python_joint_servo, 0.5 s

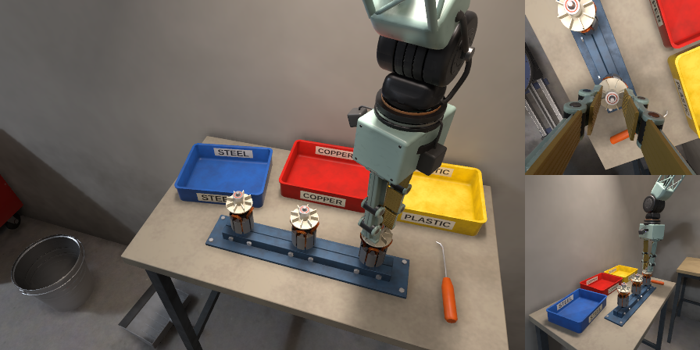R joints 40 42 99 0 38 -82, 640 -511 159, 0 0 -100, 67 -75 0, 35. Torso joints 210. Base. Camera 212 -343 701, 72 6 -69, 3 -100 -6
arm.servo_j([0.697, 0.738, 1.736, -0.002, 0.670, -1.424])
arm.gripper.move(0.035)
torso.move(0.210)
base.move(0.000, 0.000, 0.000)

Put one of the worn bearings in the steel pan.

arm.servo_j([0.697, 0.738, 1.739, -0.002, 0.664, -1.425])
arm.gripper.move(0.027)
